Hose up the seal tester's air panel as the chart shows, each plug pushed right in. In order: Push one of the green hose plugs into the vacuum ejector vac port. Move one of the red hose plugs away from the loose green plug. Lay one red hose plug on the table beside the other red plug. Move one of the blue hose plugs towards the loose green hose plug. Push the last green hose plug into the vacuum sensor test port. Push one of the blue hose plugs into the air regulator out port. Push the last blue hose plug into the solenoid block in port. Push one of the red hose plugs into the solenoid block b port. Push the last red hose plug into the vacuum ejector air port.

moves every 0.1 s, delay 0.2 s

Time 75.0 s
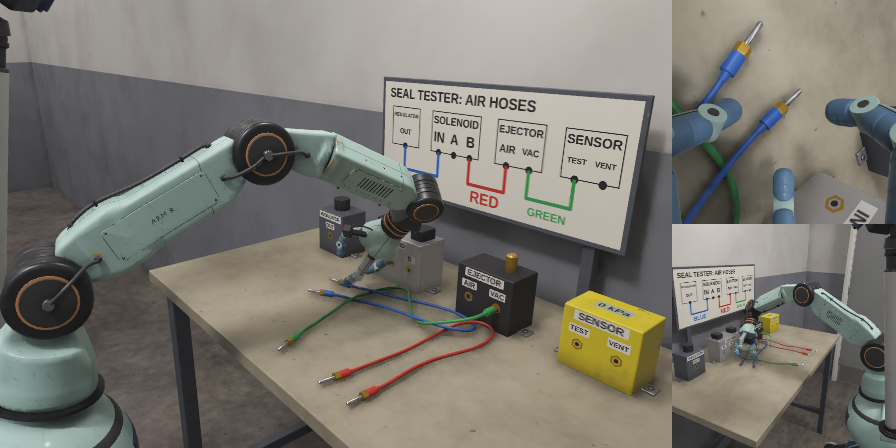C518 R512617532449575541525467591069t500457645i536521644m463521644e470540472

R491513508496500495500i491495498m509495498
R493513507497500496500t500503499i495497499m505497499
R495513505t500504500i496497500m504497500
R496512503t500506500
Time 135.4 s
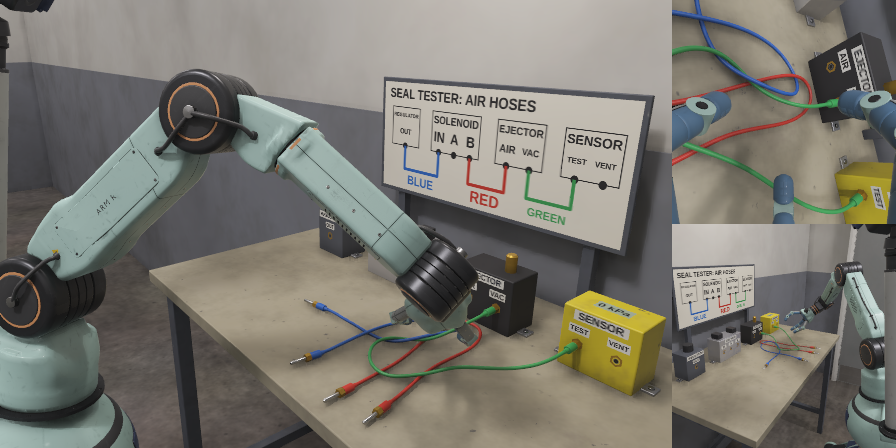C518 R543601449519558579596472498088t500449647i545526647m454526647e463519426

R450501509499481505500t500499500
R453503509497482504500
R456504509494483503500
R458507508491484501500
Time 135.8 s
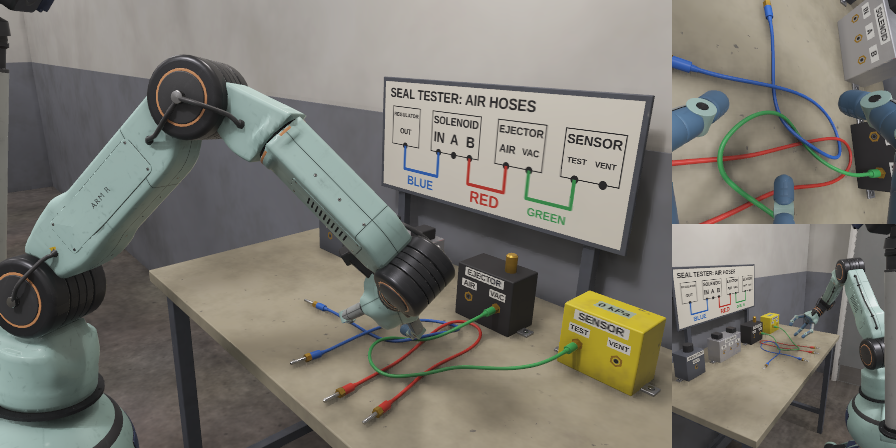C518 R518601453489559580594479528090t500447647i546526647m454526647e459515428

R460509508489484500500
R462510508488485500500
R465511507488485499500
R474515506489485499500
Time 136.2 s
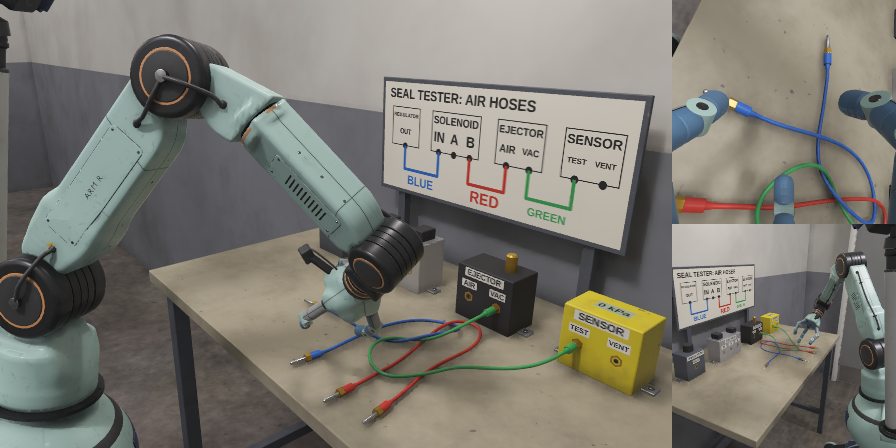C518 R499605456472569567585485551090t500447647i546526647m454526647e453509434

R483519504491486499500
R492521502494489500500
R497521501496492500500
R500519501498495500500
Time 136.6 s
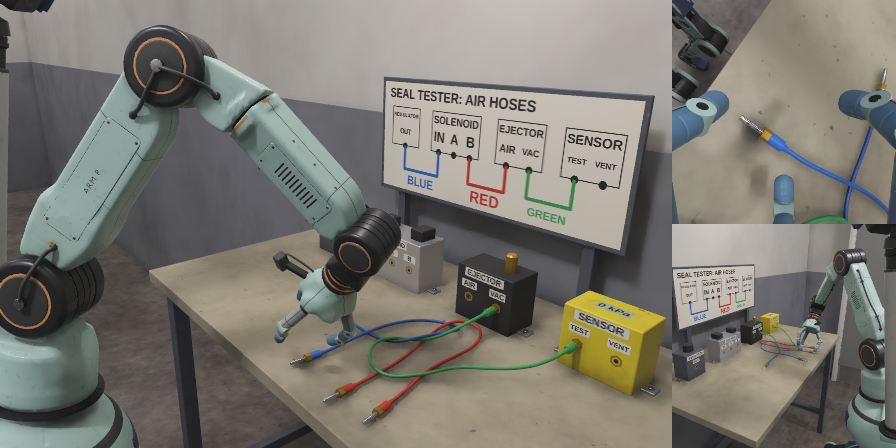C518 R489612458462578549572492569090t500447647i546526647m454526647e449506440

R500515500
R500511500
R500506500
R500503500
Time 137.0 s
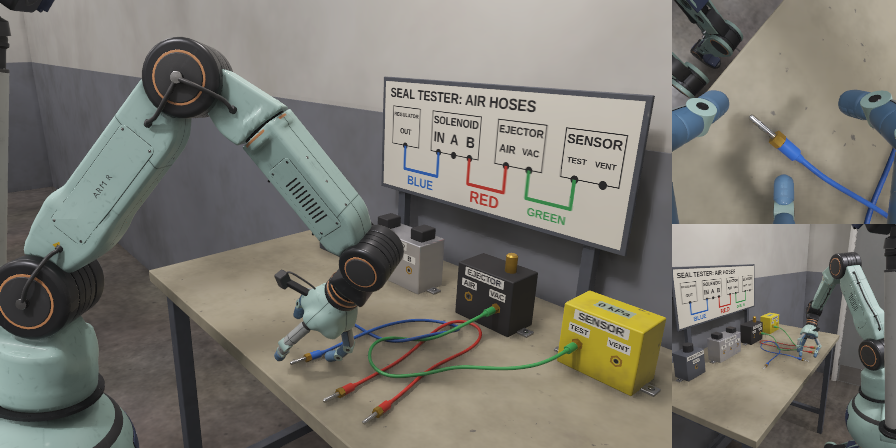C518 R488619458458579545568494573090t500447647i546526647m454526647e453510441

hold
hold
R497501504
R494501509m499500500
R489500514
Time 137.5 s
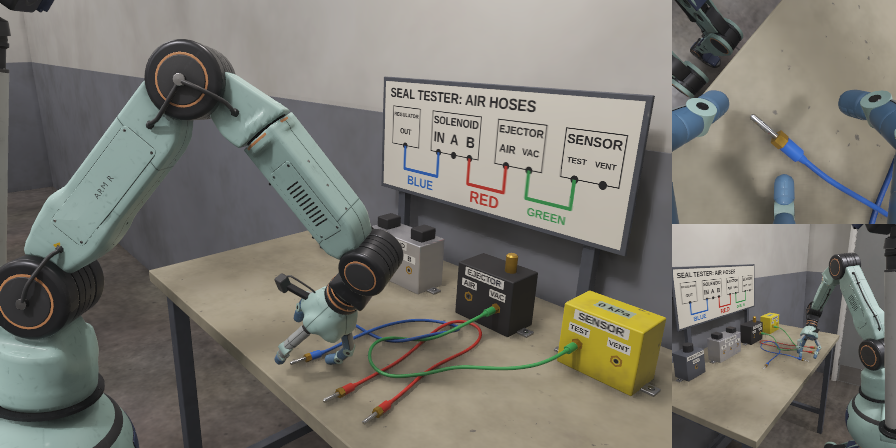C518 R488621458459579545568494573089t500447647i546526647m455526646e454510441

R487500518m498501501
R486500520
R487500520m498501501
R488500520
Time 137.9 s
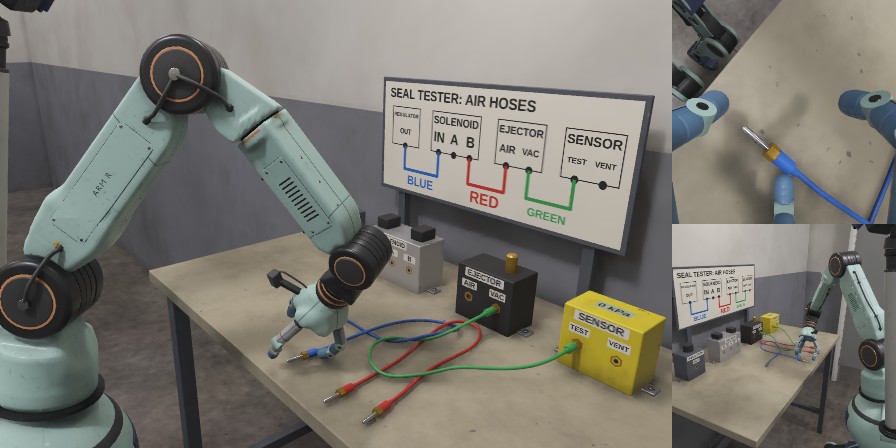C518 R484621464459579545568494573089t500447647i546526647m455526646e451508443

R488501521
R489501522m497500500
R490501522
R490501522m497501500
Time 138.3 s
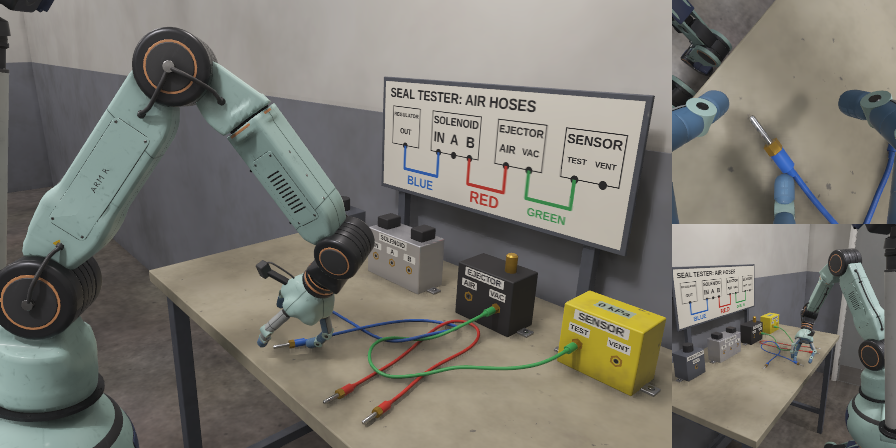C518 R479621473459579545568494573089t500447647i546526647m455526647e447506447

R490501522
R491501523
R492501524
R493501522m497502500
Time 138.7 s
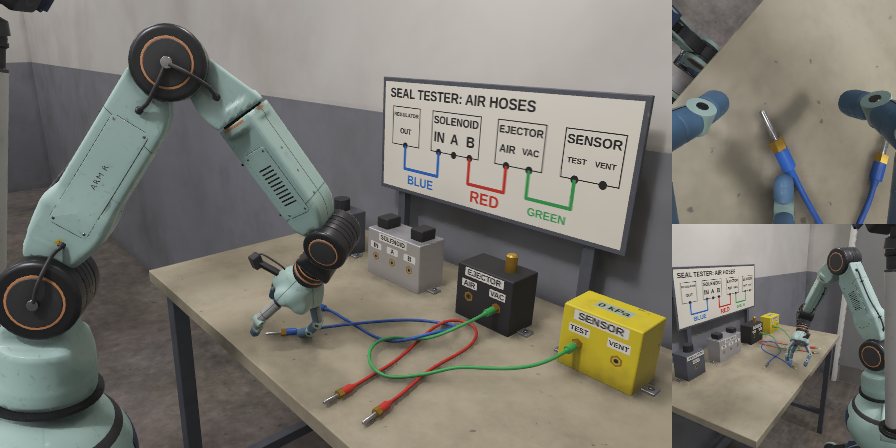C518 R474621482459580545568494573089t500447647i546526647m455526647e444505450

R493500519
R496495512
R498490506m497501500
R501482500m500499500
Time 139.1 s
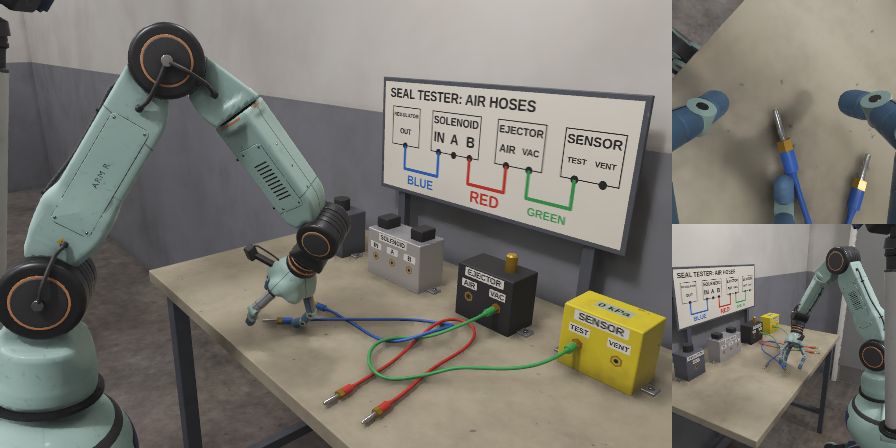C518 R471621492459580545568494573090t500447647i546526647m454527647e442504454

R502478498501498500500m501500500
R505484499502493500500t500504500i495497500m505497500
R508493500503489500500t500502500i499499500m503499500
R510500501504486499500t500505500i494497500m506497500
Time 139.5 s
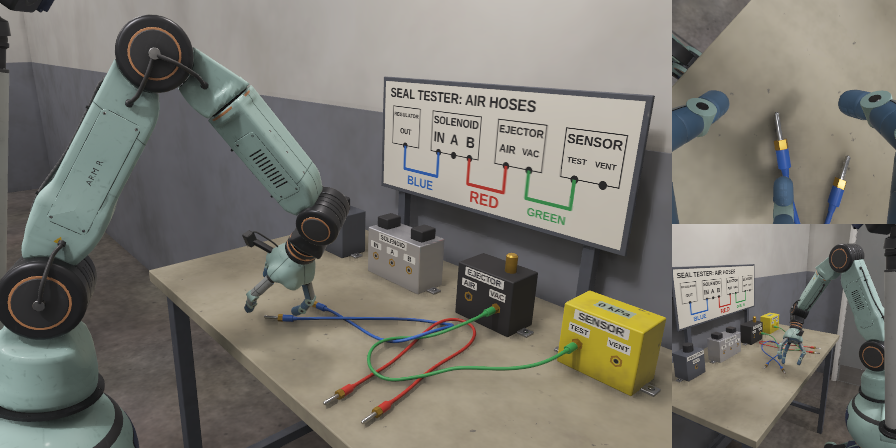C518 R471614493458579545567494574091t500447647i546526647m452527647e438502453

R511502502505483499500t500501500i499500500m501500500
R510503502506483499500i500501500m501500500
R510504502506483499500i501501500m501500500
R510504503505483499500
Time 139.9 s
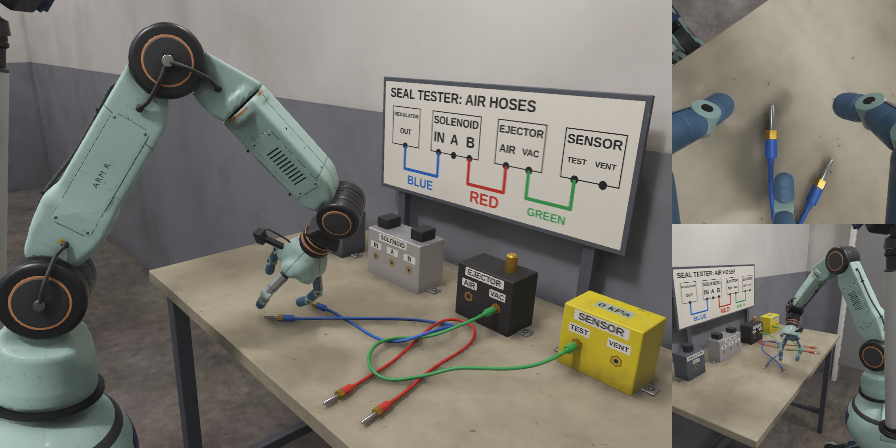C518 R474612493450577540550489586082t500451647i542524647m457525647e444505454

R511504503505483499500t500501500i499499500m501499500
R511504502505483499500t500505499i494496499m505497499
R510504502505483498500t500501500i500499500m500499500
R510503503505483498500t500504500i495497500m506496500
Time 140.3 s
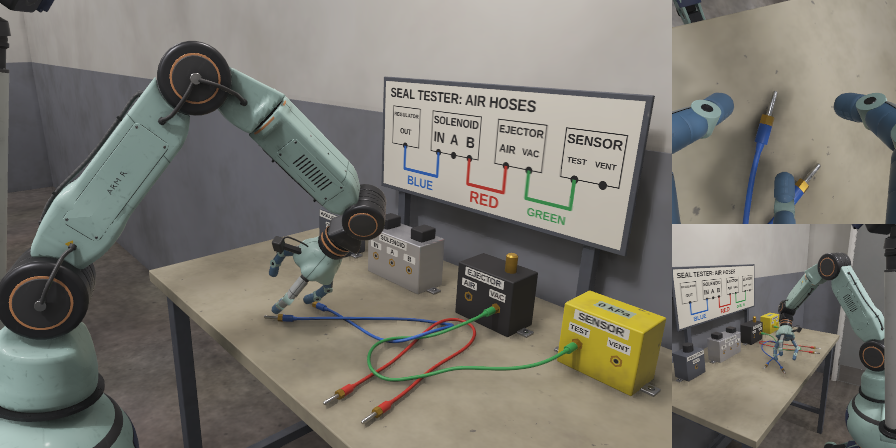C518 R479614494442575532526480595083t500451647i542525647m457525647e451511457

R510503503505483499500t500500501i501501500m500500501
R510504502505483499500
R510504502505484499500i501501500m499501500
R508503502504487499500
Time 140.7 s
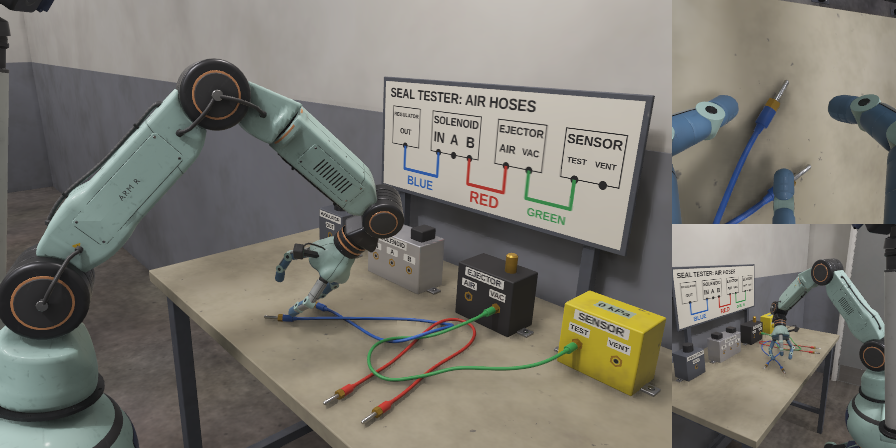C518 R483615494437574521500473596074t500454647i539522647m461522647e457517461

R505502502503490499500
R502501501
R501500500501499500500
hold
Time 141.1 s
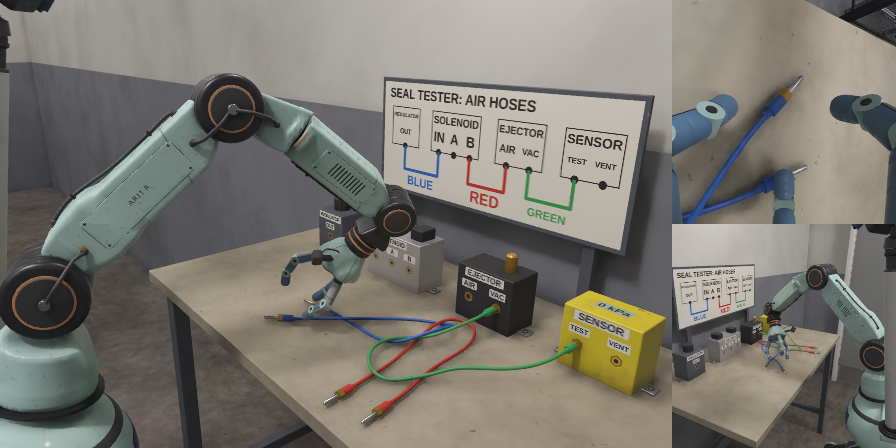C518 R487617495434574512480467592076t500453647i540523647m460523647e460522463

hold
R497502501500500499500t500505496i495497495m505497495
R493505501499499497500t500511492i490494489m510494488
R487508501499499496500t500512488i489493487m511493487
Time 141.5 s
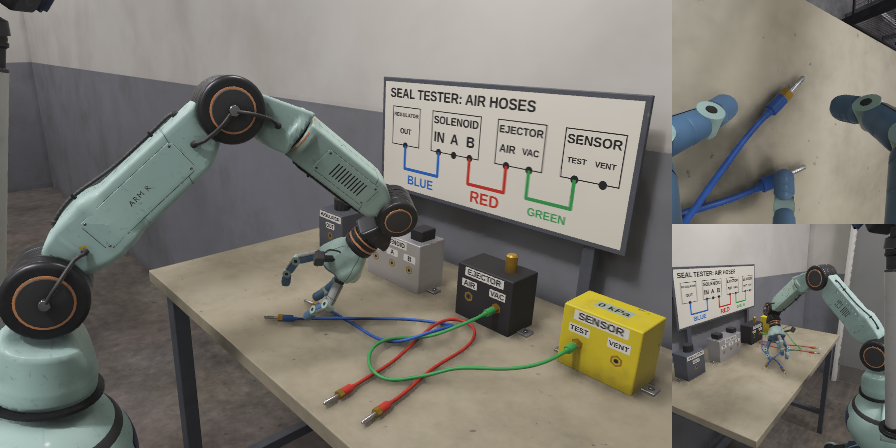C518 R487617495434574512479466592076t500453647i540523647m460523647e461522464

R483511502499499495500t500512489i490494491m510494491
R481513502499499494500t500509493i491495495m509495496
R482513502499499494500i491495499m509495499
R486513501499499496500i495497499m505497499
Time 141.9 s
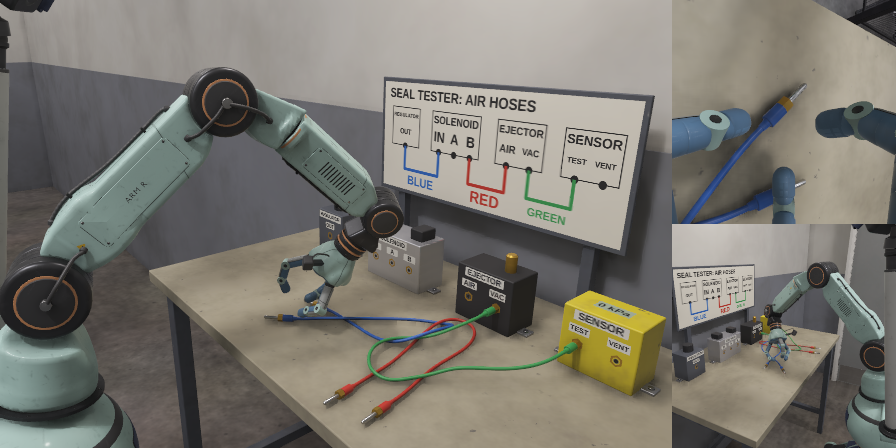C518 R482620496438578511476468592048t500467635i528516634m473516634e457519464

R491512501499499497500t500502500i495497500m504498500
R494512501t500505500
R496511501t500503500i499500500m501500500
R498508500t500504499i497499498m503498498
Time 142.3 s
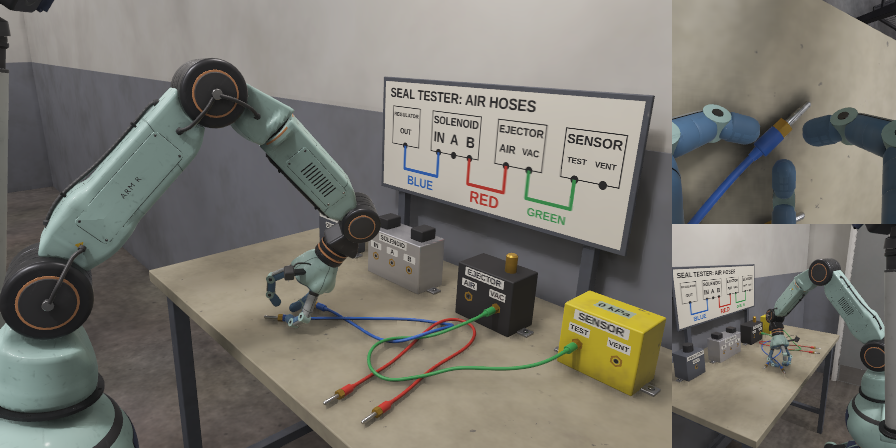C518 R476626496443582509472471592032t500473633i520511633m480511633e453516465

R499505500t500503500i499500500m501499500
Rt500501500i497498499m502498499
R499504501t500502499i496497498m505497498
Rt500504498i494496496m506496496
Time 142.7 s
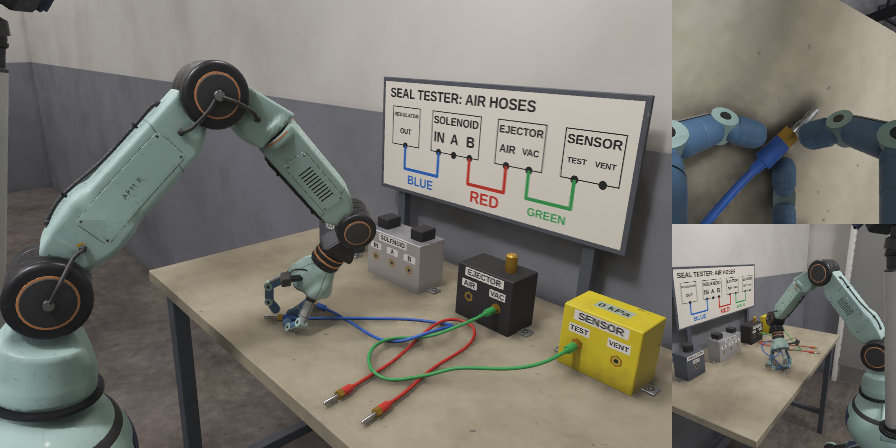C518 R475629496444582508472472592025t500478631i517510632m483510632e454517466

Rt500503499i496498498m504497498
Rt500502501i499500500m500499500
Rt500498503i506503503m494503503
Rt500499504i505503504m496503504
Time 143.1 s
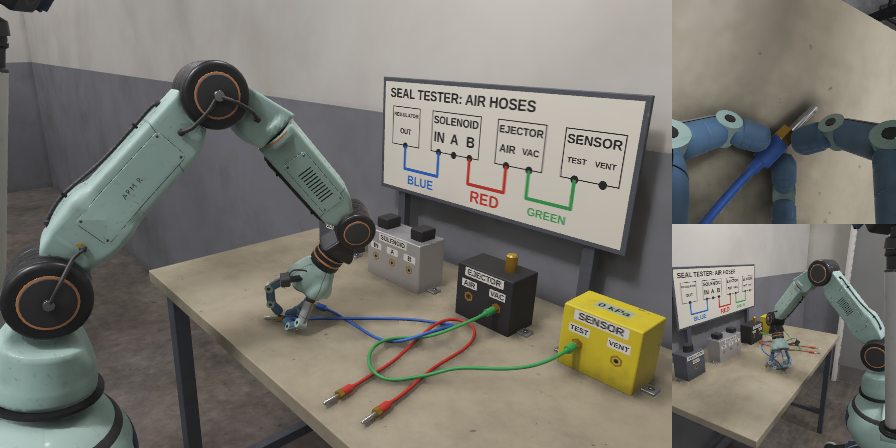C518 R475629496444583508472473592015t500481630i512507629m488507629e454517466

Rt500504502i503501503m501499503
Rt500505501i501501501
R499502501t500506500m503497500
R499501501t500500499i499499499m500499499
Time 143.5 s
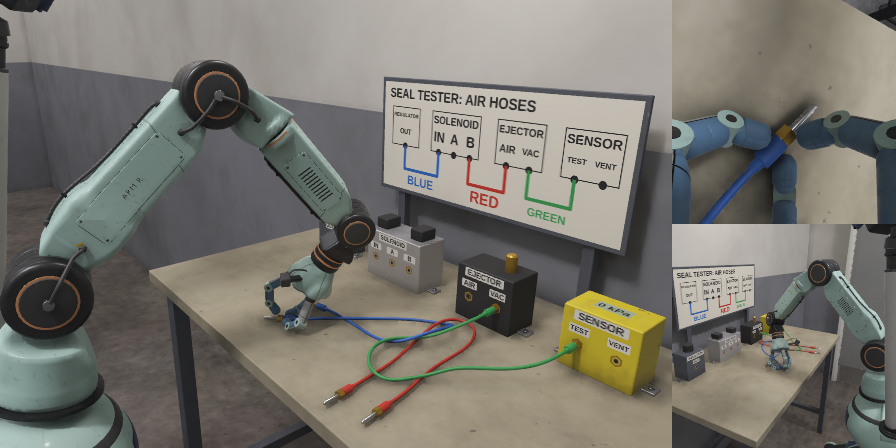C518 R475629496444583508472472592020t500482633i516509633m486509632e454517466

R499497500t500502498i496497498m503497497
R499492500t500503497i493496496m506496495
R500487500
R500483500i496498498m504497498
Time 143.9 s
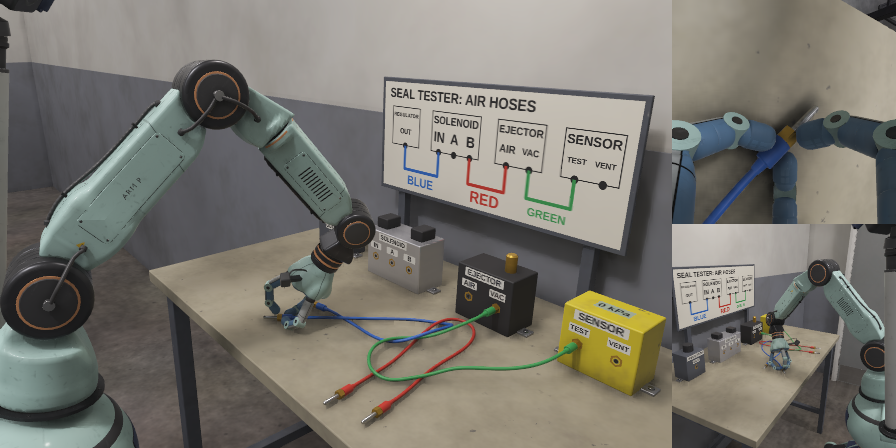C518 R475629496444582508472472592016t500484632i515509632m487508632e454517466

R500484500t500503499m503497498
R500488500
R501493500
R501497500
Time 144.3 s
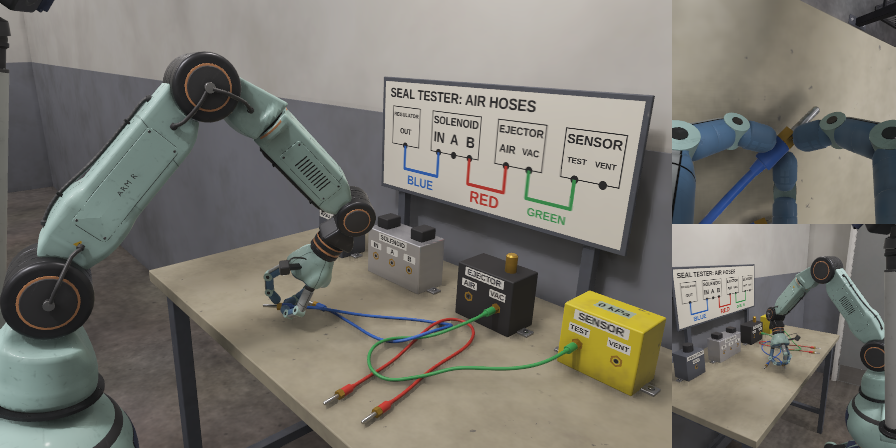C518 R475622496444582508472472592014t500485632i514508632m488508632e451514465

hold
hold
hold
R498498505500502501500t500503498i496498497m504497498
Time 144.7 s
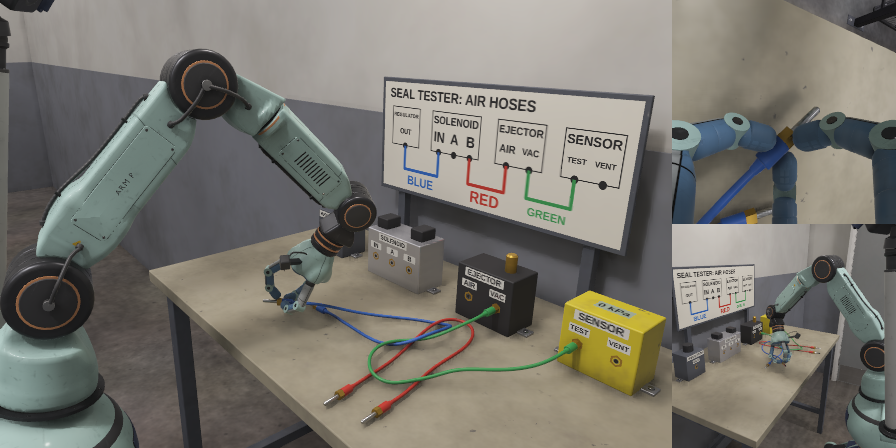C518 R475620496444582508472472592014t500485632i514508632m488508632e450513464

R496495511500504501500t500504498i495497497
R494492518500506501500m505497497
R492490524501509502500
R490488529501511503500i495497496
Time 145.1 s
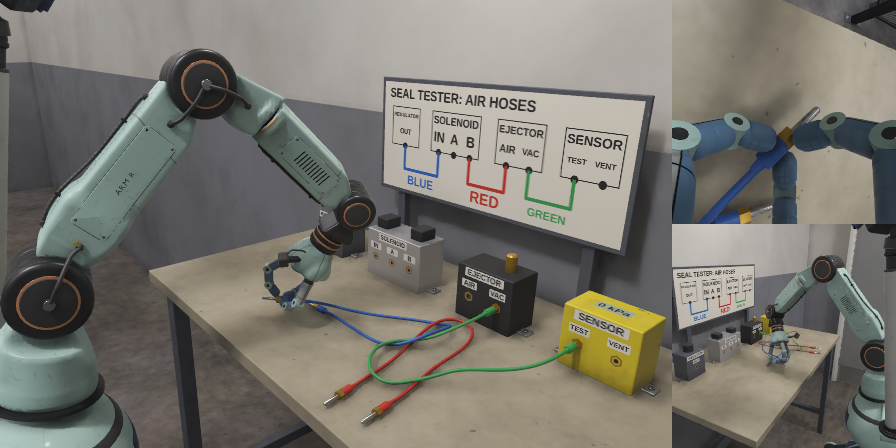C518 R474619499443582510475471593014t500485632i514508632m488508632e449513465

R490487531501511503500m505496497
R490488531501510502500t500504497i494496495m506496496
R491490532501511502500t500504498i495497496m505496497
R492492533502511503500t500503498m505497497
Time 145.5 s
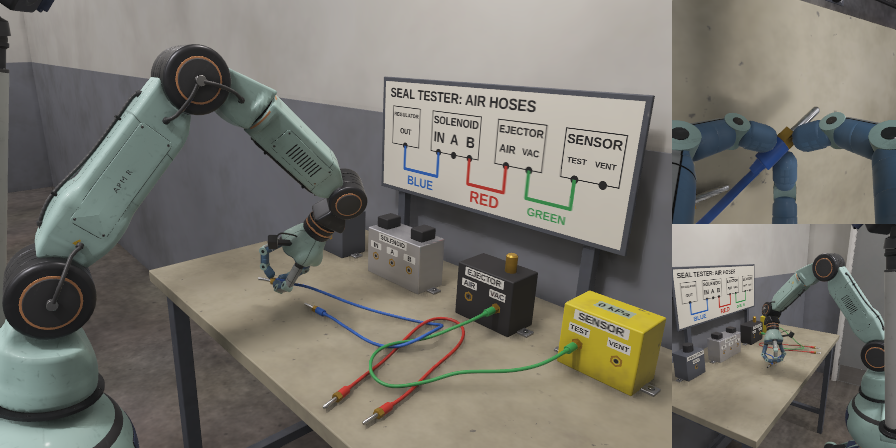C518 R470615509442580518488470595014t500485632i514508632m488508632e446511466

R493493533502510503500
R493493534502509503500t500504498i494496496m506496496
R493493534502509503500t500505497i494497496m507495495
R493494534502510503500i495497497m506496496
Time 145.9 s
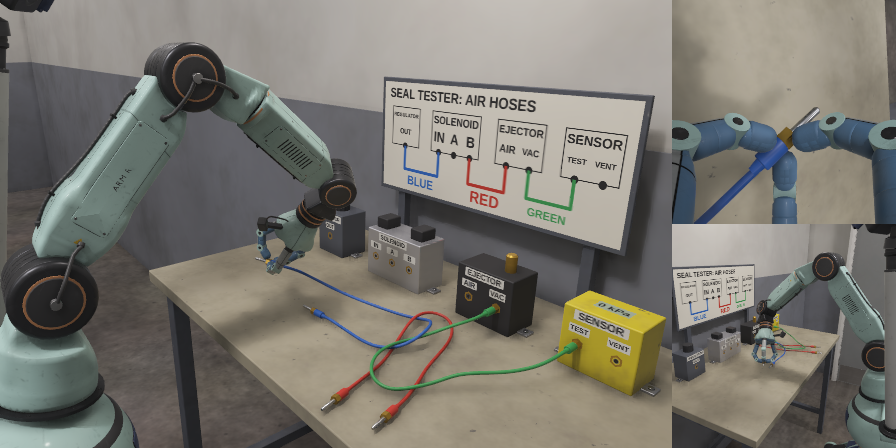C518 R466610526443577529506469595013t500485632i513507631m488508632e444511469

R493494534503509502500i494497496m507495495
R493494533503508502500i494496496
R493494534502508502500
R493495534502507502500
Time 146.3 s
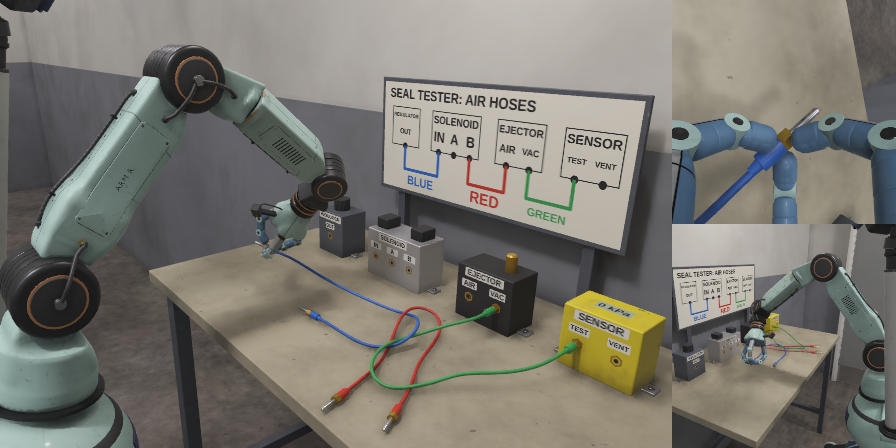C518 R463607541445574539520467592013t500485632i513507631m488508632e443511472

R492495533502507502500i495497496m506495495
R491495533502507501500i494496496m507495495
R491495534502506501500
R491495534502506502500
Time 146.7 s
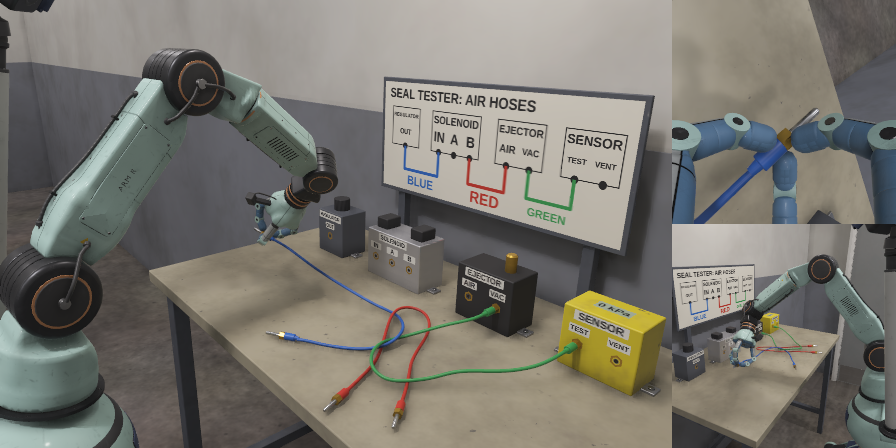C518 R460605554447571545530466589013t500485632i513507631m488508632e441513476

R491495534503506502500i495497497m506495496
R490496532503505501500i495497496m507495495
R488496533502504501500i494496496
R487497532502504502500m507494495
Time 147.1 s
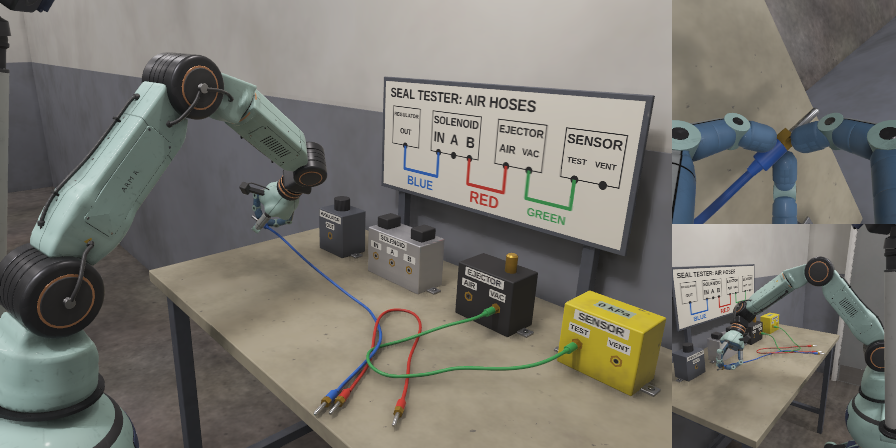C518 R456603571450569553540464584013t500485632i513507631m488508632e440515481

R486498532502503502500t500503498i497498497m504496497
R485497530502503501500
R485498527502502501500
R489499520i497498498
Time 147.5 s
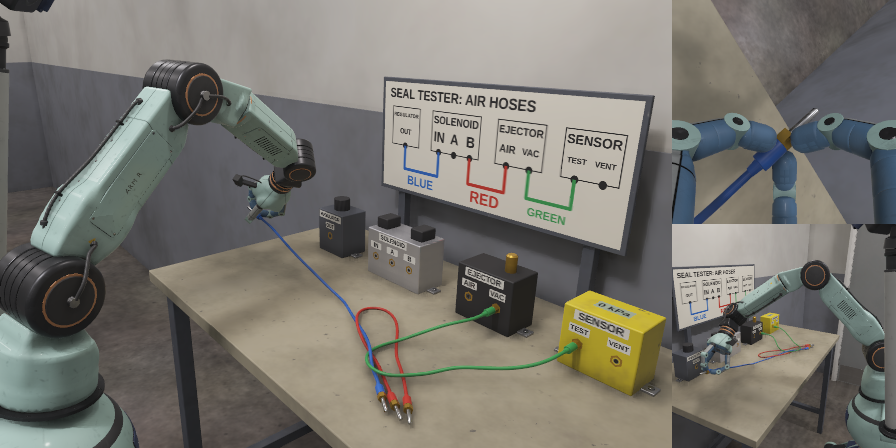C518 R450601586451566557545463581013t500485632i512507631m488507632e438518487

R493499513501501500500
R497499506501501500500
hold
hold
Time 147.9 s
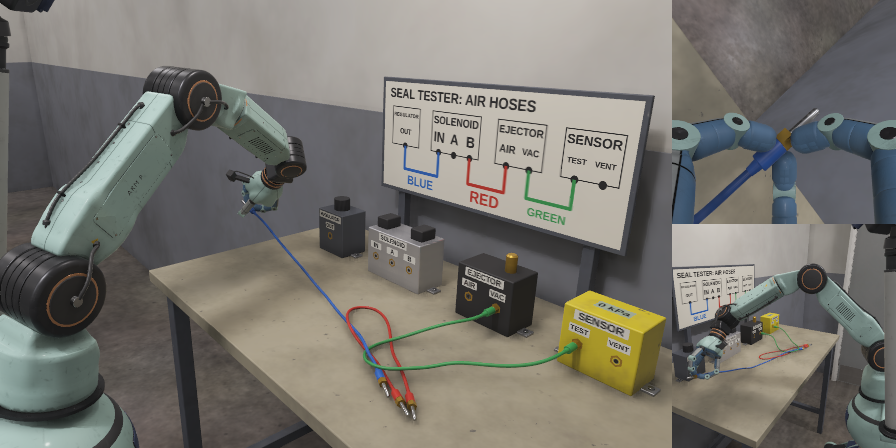C518 R445601595451565559547462580013t500485632i513507631m488507632e436521492

hold
hold
hold
hold
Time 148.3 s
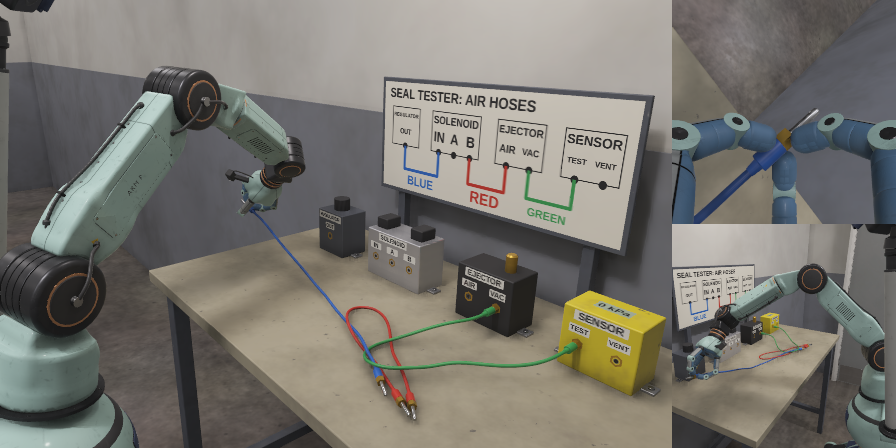C518 R445600596452564560547462579013t500485632i513507631m488507632e436521492

R498500503
R496500507500501500500
R493500512501502501500
R491500515501502501500
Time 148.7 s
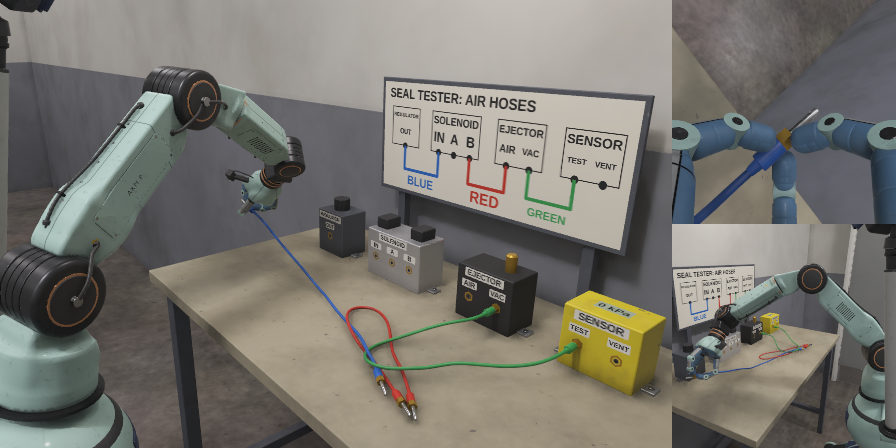C518 R445600596452564560547462579013t500485632i513507631m488507632e436521492

R489500517501502500500
R489499518501503500500
R489499518501503501500
R489499519502503501500
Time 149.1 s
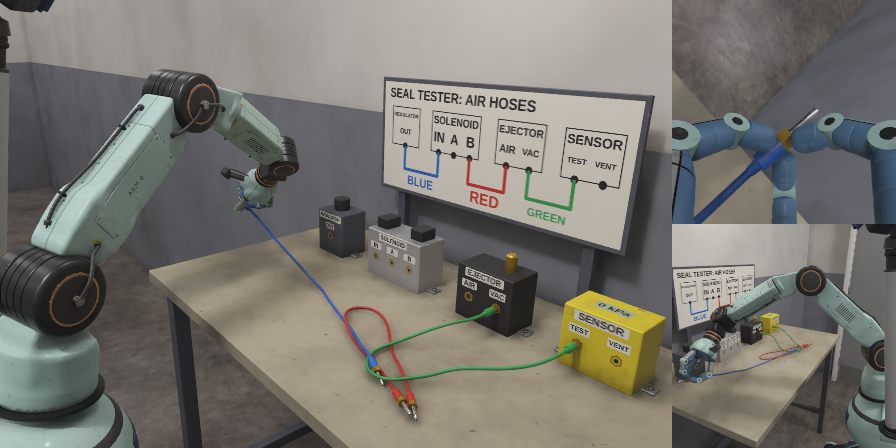C518 R441600602453563562550461577013t500485632i513507631m488507632e435522495

R488499519
R487500518502502501500t500504498i498498498m505495496
R488499517
R488498517502501501500
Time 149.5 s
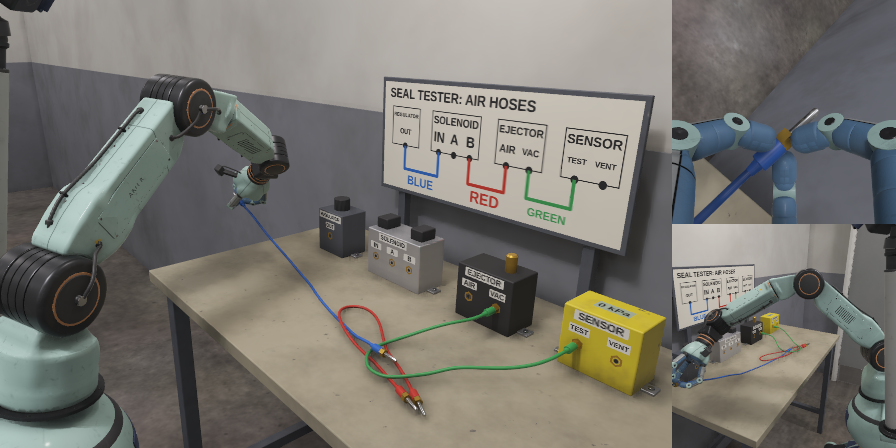C518 R436600611455562565553461575013t500485632i513507631m488507632e432525498

R487499518
R487499518502501501500
R488499517
R489499515502500501500
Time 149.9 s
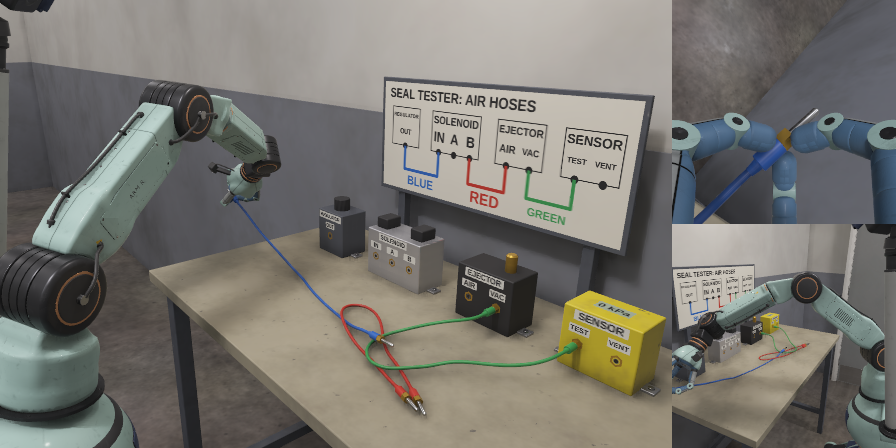C518 R430599618455559567555460573013t500485632i513507631m488507632e430528502

R491499511
R494499508
hold
hold
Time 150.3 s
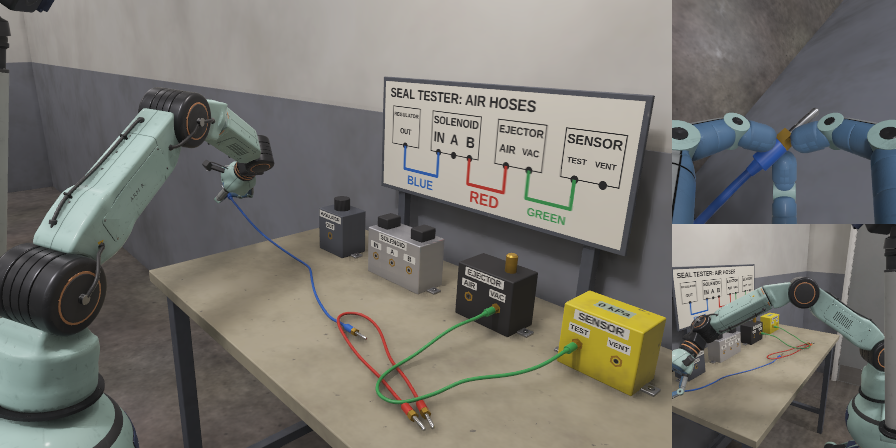C518 R426599624454557568556459572013t500485632i513507631m488507632e428531506

hold
hold
Ri499499499
R499497501
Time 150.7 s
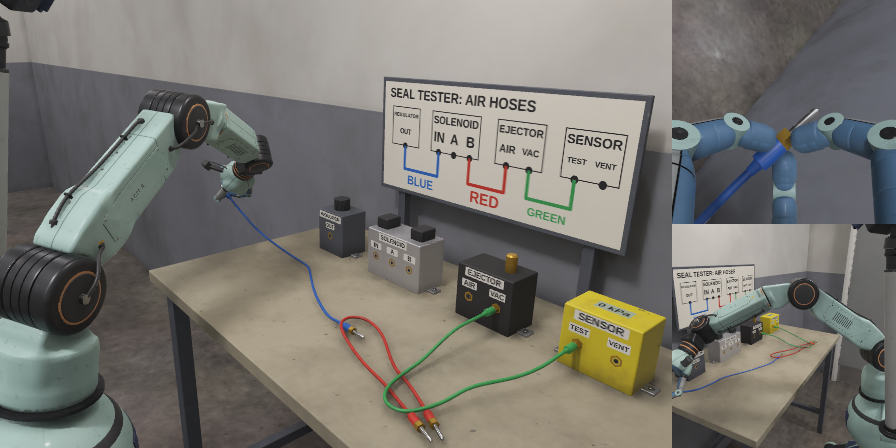C518 R425599626454557568556459572013t500485632i513507631m488507632e428532506

R497493502501501501500
R493486502
R489478503502500501500
R486473505503500502500
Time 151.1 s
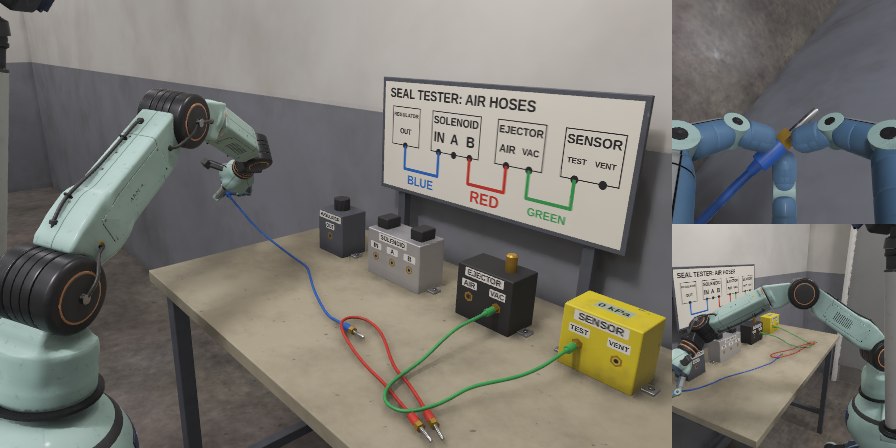C518 R424597626454556569557459571013t500485632i513507631m488507632e428531506

R486471506503500502500
R486469504503500502500
R486469502504500503500
R487468499504501503500
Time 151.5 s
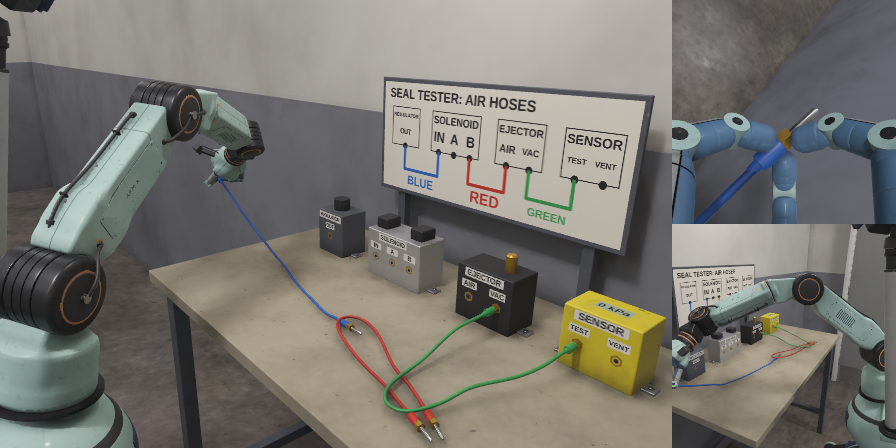C518 R419587628454553571558458570013t500485632i513507631m488507632e425527504

R489468495504501503500
R490467493504501503500
R490468493504501502500
R490468493504501502500
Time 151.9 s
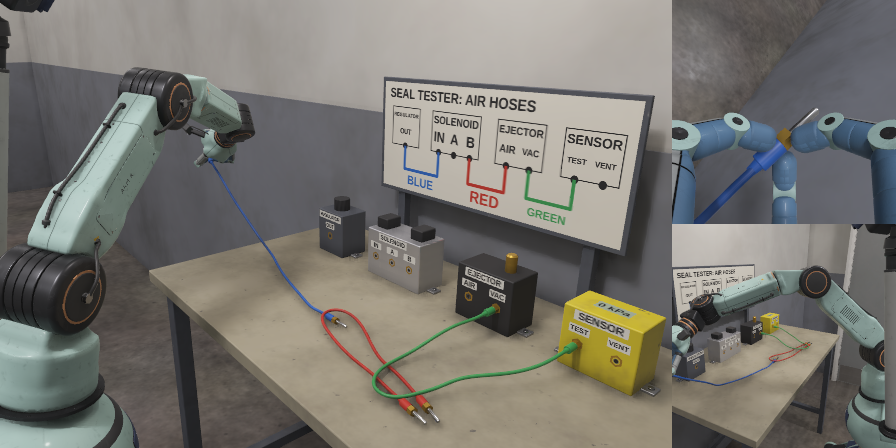C518 R413571628452546574560456566013t500485632i513507631m488507632e422521500

R491470493504501503500
R492474494504500503500
R494482496
R497490498501500501500
